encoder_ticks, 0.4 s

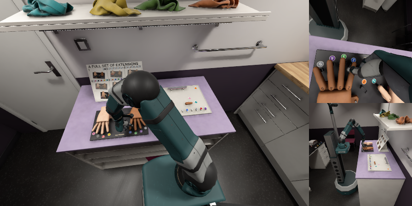R joints -43 39 108 33 -98, 422 287 52, 48 -37 -80, -61 51 -60, 0, tips 45 38 123, 21 48 121, 6 40 64. Torso joints 656. Base. Head -9 52. Camera 14 161 781, 61 -9 -78, -15 -99 0
1561,2487,3276,2419,932,0,45,38,123,21,48,121,6,40,64,656,0,0,2048,1950,2636

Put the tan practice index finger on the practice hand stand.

1564,2493,3274,2415,935,0,40,42,123,21,49,121,6,40,63,656,0,0,2048,1952,2635
